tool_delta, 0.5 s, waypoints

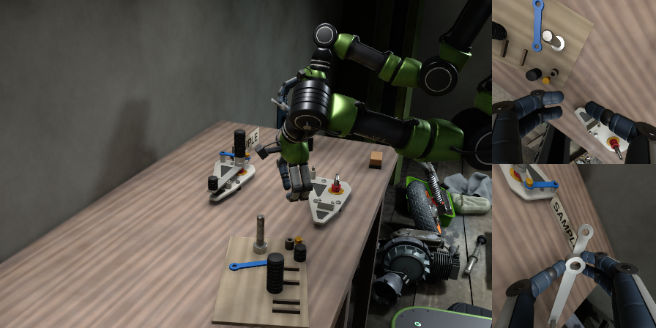R 129 438 1423, -66 74 12, -53 -58 62, 19, tips 0 -18 144, 12 18 146, -12 18 147. L 100 483 907, 0 100 1, -28 -1 96, 28, tips 0 23 130, 12 -22 131, -12 -22 131. Base. Camera 596, 0 41 91, 100 0 0

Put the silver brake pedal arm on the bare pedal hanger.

R539464483494505424485t500528486i500477490m500477490 L598425491501499509500t500500500i500501500m500500500 B500500500
